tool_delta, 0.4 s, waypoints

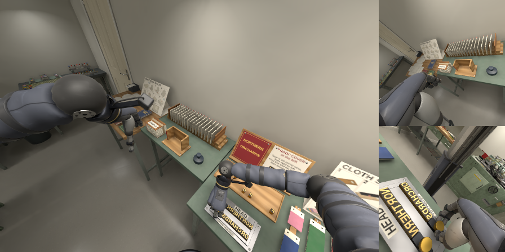R 141 709 209, 0 100 0, -40 0 -92, 16, tips 14 31 124, 24 62 125, 6 61 125, -10 40 59, -21 40 53. L -182 298 307, 0 100 0, 10 0 -100, 96, tips 15 12 123, 21 -106 124, 4 -106 125, -13 -107 122, -28 -104 102. Base. Camera 1618, 0 65 76, 100 0 0

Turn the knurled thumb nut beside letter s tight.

R501501500499500601484t506533485i498484494m499484492r499501498l500501499 L500500500500500500500 B500500500
